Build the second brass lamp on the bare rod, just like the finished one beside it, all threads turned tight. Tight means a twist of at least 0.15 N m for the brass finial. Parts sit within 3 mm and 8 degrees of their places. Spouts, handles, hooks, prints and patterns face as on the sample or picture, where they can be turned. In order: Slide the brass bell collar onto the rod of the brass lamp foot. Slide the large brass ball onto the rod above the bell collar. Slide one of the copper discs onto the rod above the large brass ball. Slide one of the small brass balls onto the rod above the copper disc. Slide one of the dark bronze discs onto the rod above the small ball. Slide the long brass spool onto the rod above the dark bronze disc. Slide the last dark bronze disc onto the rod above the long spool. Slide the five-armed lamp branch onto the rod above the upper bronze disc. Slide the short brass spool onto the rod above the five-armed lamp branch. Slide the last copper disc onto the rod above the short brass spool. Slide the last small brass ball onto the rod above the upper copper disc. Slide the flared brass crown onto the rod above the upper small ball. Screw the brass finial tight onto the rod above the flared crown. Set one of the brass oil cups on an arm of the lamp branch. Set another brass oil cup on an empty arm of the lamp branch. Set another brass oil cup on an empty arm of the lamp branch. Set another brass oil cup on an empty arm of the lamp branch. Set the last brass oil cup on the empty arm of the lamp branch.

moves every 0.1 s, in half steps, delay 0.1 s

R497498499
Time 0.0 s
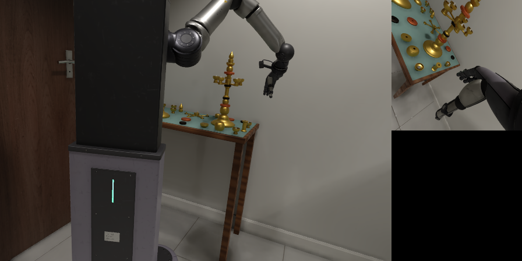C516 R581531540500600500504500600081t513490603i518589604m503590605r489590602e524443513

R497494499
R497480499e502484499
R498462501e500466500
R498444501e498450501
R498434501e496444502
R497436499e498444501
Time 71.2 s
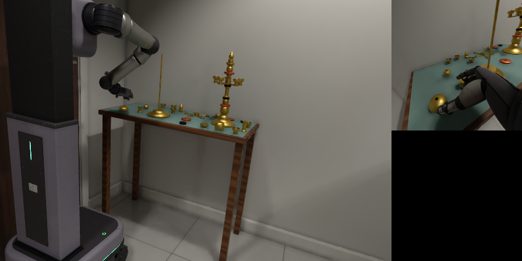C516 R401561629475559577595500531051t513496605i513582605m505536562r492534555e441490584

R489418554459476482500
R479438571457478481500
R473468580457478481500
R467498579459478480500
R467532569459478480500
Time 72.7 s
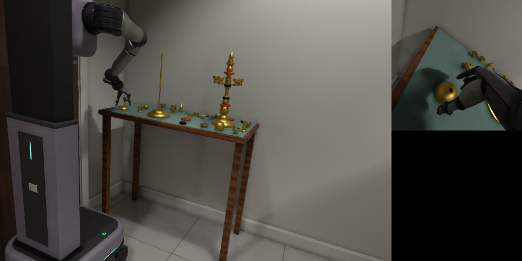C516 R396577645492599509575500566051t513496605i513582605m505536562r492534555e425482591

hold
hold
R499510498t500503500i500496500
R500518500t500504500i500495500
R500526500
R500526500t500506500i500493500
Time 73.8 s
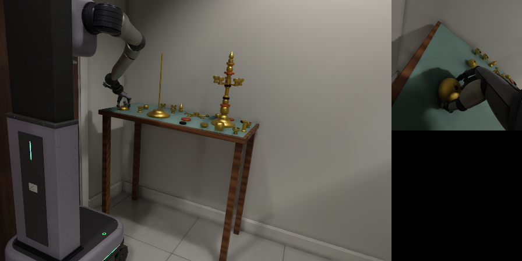C516 R396582645492599509574500567036t513506605i513572606m505536562r492534555e423486591

Rt500511500i501482499m500500497r500500497
Rt500513499
Rt501515499i502483498m500500497
Rr500500498
Rt500516499m500500497r500500498
R501506497i501484498r500500498
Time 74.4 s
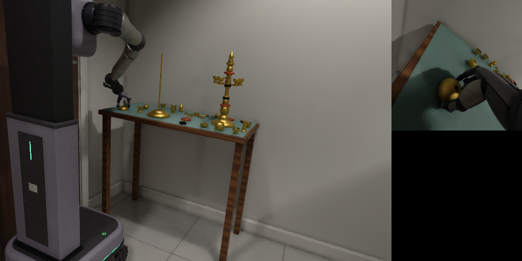C516 R396582645492599509574500567035t513506605i513570606m505536558r492534551e423486591

R508486494500496500500
R522462490500494500500m500500498r500500498
R542428483502488499500
R559400476502484499500t501517498m500500498r500501498
R572386470502482499500
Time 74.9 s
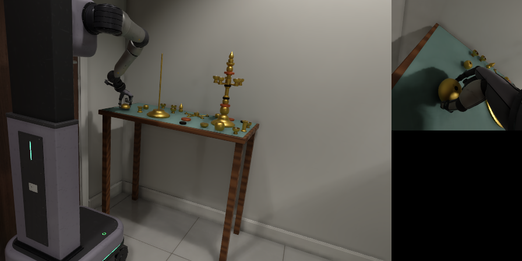C516 R400577644491599509572500570035t512506605i513570605m505536555r492534549e427482591

R578384465500484500500
R581384466500488500500m500501499r500501499
R581386466500490500500e583400437
R576382469e575402429
R571380473e564408424
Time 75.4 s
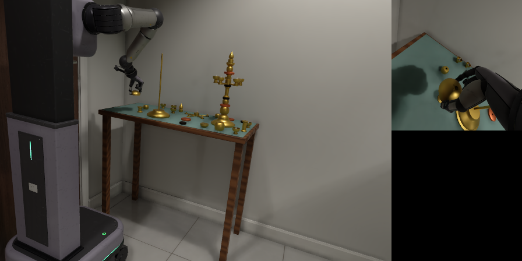C516 R416554638491599508565499576035t512506604i513570605m505537553r492536547e444459583

R563374478
R556370483
R547366487
R542364490
R537362494e518432417
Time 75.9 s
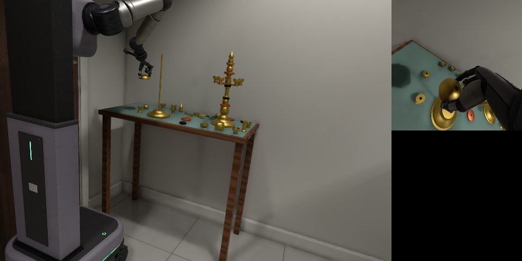C516 R429530634491599508564499577035t512506604i513570605m505537553r492536547e455441568

R535360495e516444418
R536360492t502517499
R539362490500502500500
R550370485500506500500
R560384478500512500500
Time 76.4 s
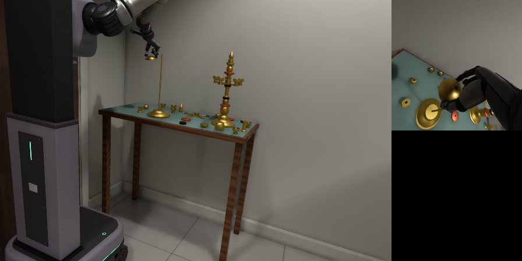C516 R437503633491599509564499577035t513506605i513570605m505537553r492536547e458429551

R570416468500516500500
R574450463498520501500
R563486468497518499500
R546508475499516498500
R524514486
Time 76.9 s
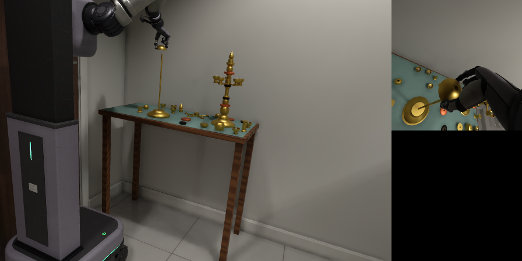C516 R451490627491599509572500569035t513506605i513570605m505537553r492536547e462428538

hold
hold
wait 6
R494496499
hold
hold
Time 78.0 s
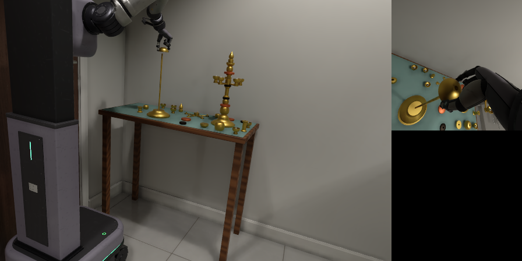C516 R453492626492599509575500567035t513506605i513570605m505537553r492536547e463428537

R497496499
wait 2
R496498498
R494500495499500498500
R491502494
R491506494
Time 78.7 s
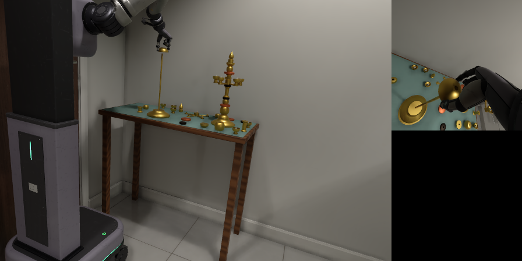C516 R453493626493599509575500567035t513506605i513570605m505537553r492536547e463428537

R492508496497500499500
R496510498
R496512498t500517499
R497510499
hold
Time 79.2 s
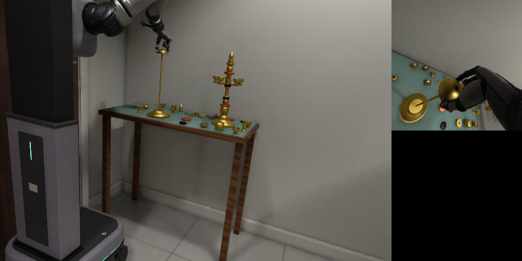C516 R452495625493599508574500567035t513506605i513570605m505537553r492536547e463428538

hold
hold
hold
R497516499
R499534498503500501500
R499550498509500506500
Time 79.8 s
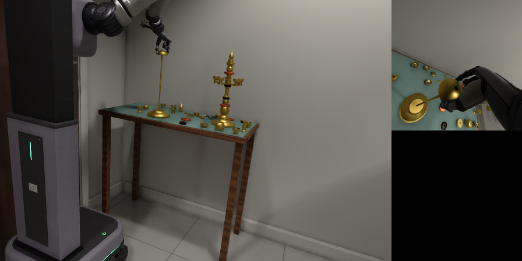C516 R452497625493599508575500567035t513506605i513570605m505537553r492536547e463429538

R499554496516500513500
R499554496520500518500
R501558494521500520500
R499568496
R498582497
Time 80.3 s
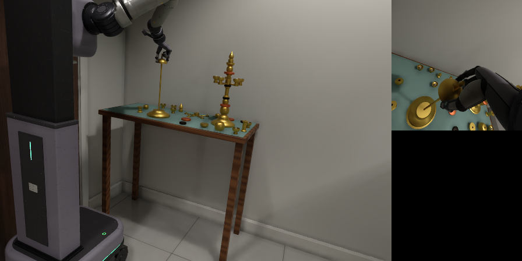C516 R452509625484597518575500567035t513506605i513570605m505537553r492536547e468435537

R496592498504500502500e519548531
R497600499
R497604499
R499606498
R496606498
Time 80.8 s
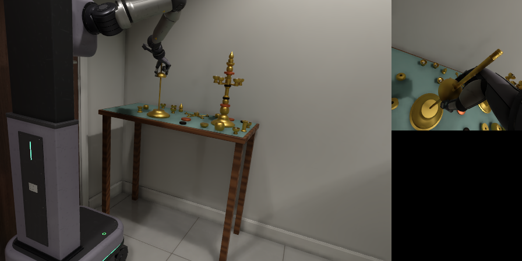C516 R452529625482596521575500567035t513506605i513570605m505537553r492536547e472444543

R496608498
R497608499e506572540
R499608498e503576537
R499606498e501578533
R499606498
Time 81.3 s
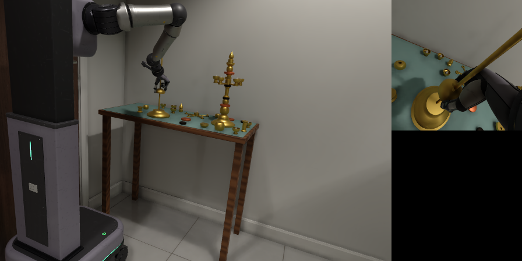C516 R452551625482596521575500567035t512506605i513570605m505537553r492536547e473457552

R498602497
R496598498t501513499i501488499
R496580498t500504500i500496500
R498556497t500499500i500501500
R499530498t500498500i500502500
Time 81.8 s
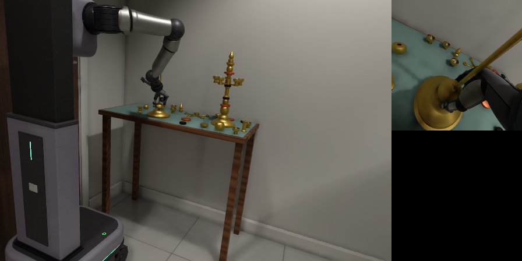C516 R452571625482596521575500567036t512505605i513570605m505537553r492536547e471472559

Rt500494500i500507500m500500501r500500501
Rt500493500i500508500m500499504r500499504
R497502499t500496500m500500505
Rt500499500m500500505r500499505
Rt500501500m500500505r500499504
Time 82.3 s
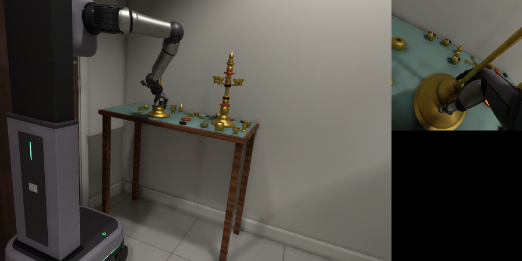C516 R452573625482596521575500567046t512499605i513578606m505537557r492535551e471475560

R501496497t500500499m500500505r500499504
R520492486
R544486472t500499500
R576484455501500502500
R600482445e541488408
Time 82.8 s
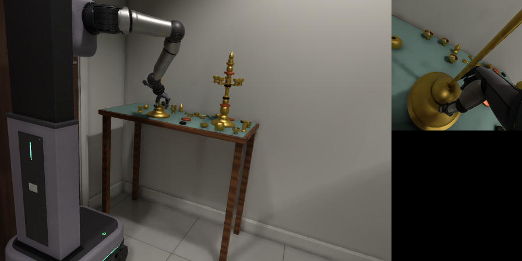C516 R456572623482596521575500567046t512499604i513579605m505537563r492534555e472474557

R616484439502500503500e538490401
R624486436505502504500
R625486435506508505500
R626486432507514507500
R623486429508524504500
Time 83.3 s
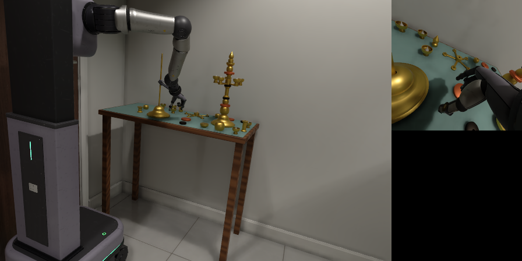C516 R480569611480595524576500565046t512499605i513579605m505537563r492534555e479471539

R620488424507534503500
R617490419504540502500
R614490416504544502500
R612490415503544501500
R610492414503546501500e496508442
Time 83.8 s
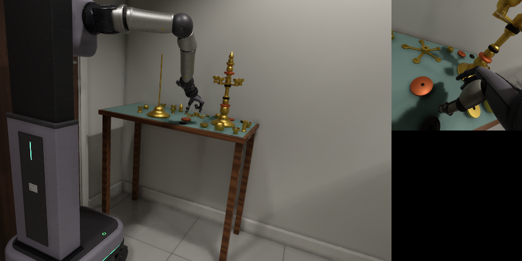C516 R505567595484593532589500545046t512499605i513579605m505537563r492534555e481471522

R612494412503546501500e496510452
R609496412501546502500e497512461
R602498419500542500500e496508476
R591500427500538500500e500506490
R572506443502530499500
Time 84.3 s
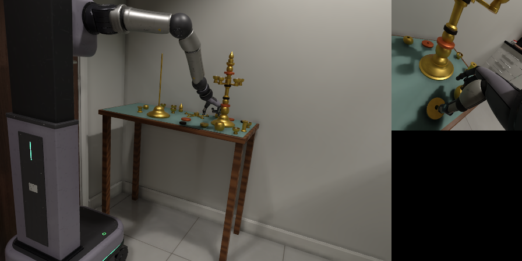C516 R527567579494593537599500516046t512499605i513579605m505537563r492534555e480473513

R554510458502522499500
R532508476
R515504487499508498500
hold
hold
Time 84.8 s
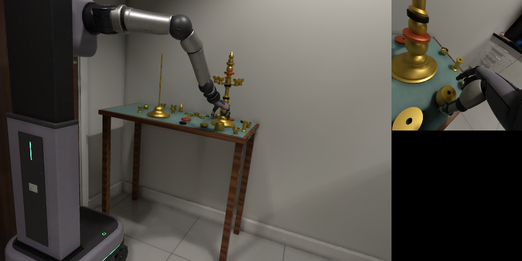C516 R536568572499593538600500504046t512499605i513579605m505537563r492534555e480474514

R497498499500500500500
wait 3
Rt500499500i501502500m500500503
Rt500496500i503505500m499504519
Rt500493499i505508499m499523536
Rt500492499i505508499m500543537
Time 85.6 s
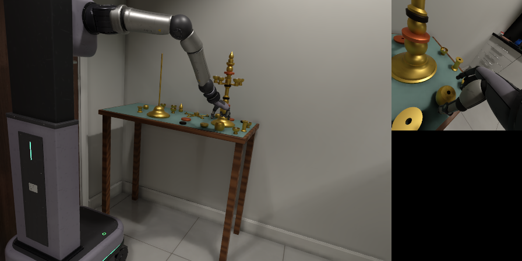C516 R536568571499593538600500503051t512496605i515582605m504537575r492534555e480474514

Ri502505499m501544523
Ri502502499m501532507
Rm501516500
Ri502501500
Ri501500501m500503500
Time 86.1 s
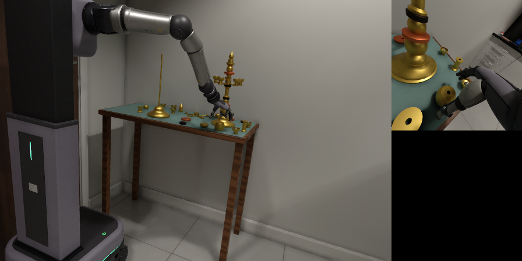C516 R536568571499593538600500503081t512490603i519588604m505588605r492534555e480474514

Ri501500500
hold
Ri500501500
R498502501t500509501i500492501m500493500
R499512503m500488500
R499524503m500489500
R499532503t500505500i500495500m500496500
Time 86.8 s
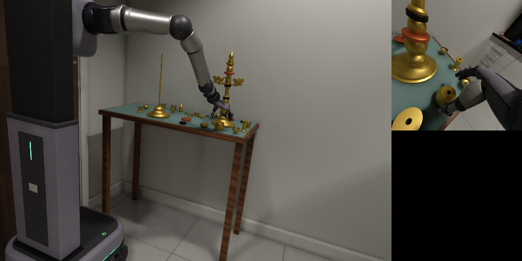C516 R536569572499593538600500503074t512496604i520582605m505583606r492534555e480474514

R498534504i500498500
R497534502t500511501i499495501m500496500r500500499
R497532502t500507500i500494500m500493500r500500501
R497528502t500511500i500489500m500488500
R497522502t500509500m500488500r500500501
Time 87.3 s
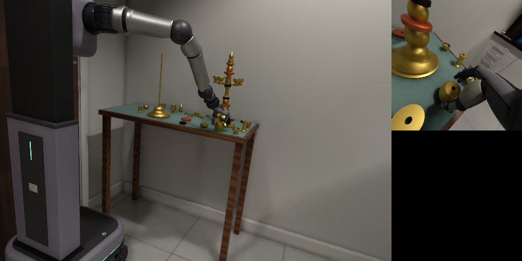C516 R536576572499593538600500503056t512506605i520575606m505575606r492534555e480478519

Rt500499500i500497500m500499500
R497506499t500507499i500499500m500497499r500500499
Rt501517497i499494499m500493498r500500497
Rt501523496i499490499m500489497
hold
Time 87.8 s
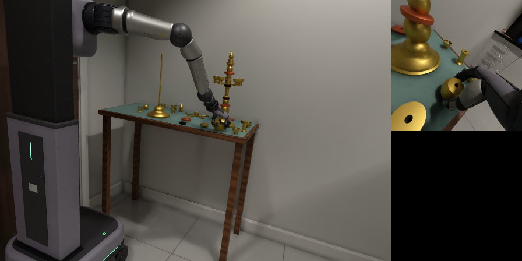C516 R536579572499593538600500503046t513511604i520570605m506569605r492534555e480481521

Rt501523495i499487498m499487497r500500498
Rr500500498
Ri499488499r500500498
R500498500t501524495r500500498
hold
Rr500500498
R500498500
hold
Rr500501498
hold
R499496503
R491478516
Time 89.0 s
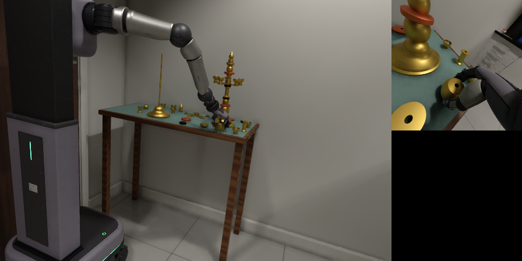C516 R536579572499593538600500503044t512511605i520569605m505568605r492535548e480481521

R481456533r500501500
R462428558
R445408572
R431394582
R423392582e499448491
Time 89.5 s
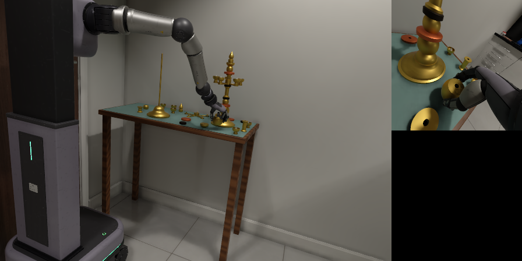C516 R532571580499593538600500503044t511512604i520569605m505568605r492536547e481474521

R417390577e498456490
R413390570e496462488
R407388562e495464486
R404386555e494466485
R401382547t504524495r500501499e494468487
